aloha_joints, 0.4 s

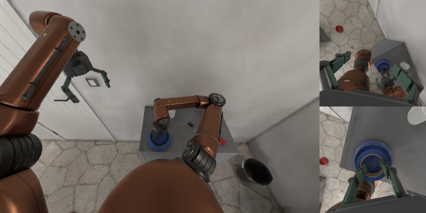R joints 32 83 -23 138 -94 95 -111, 326 -299 99, 9 -2 -100, -18 -98 0, 56. L joints 124 18 -62 50 110 -115 67, 575 -92 469, 0 0 -100, 0 -100 0, 138. Torso joints 428. Camera 72 -55 825, 47 -45 -76, -69 -72 0
[2.171, 0.322, -1.082, 0.876, 1.915, -2.011, 1.167, 1.00, 0.552, 1.455, -0.394, 2.401, -1.638, 1.652, -1.931, 0.41, 0.428]

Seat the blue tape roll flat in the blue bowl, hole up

[2.171, 0.322, -1.082, 0.876, 1.915, -2.011, 1.167, 1.00, 0.498, 1.430, -0.437, 2.400, -1.728, 1.611, -1.939, 0.41, 0.428]
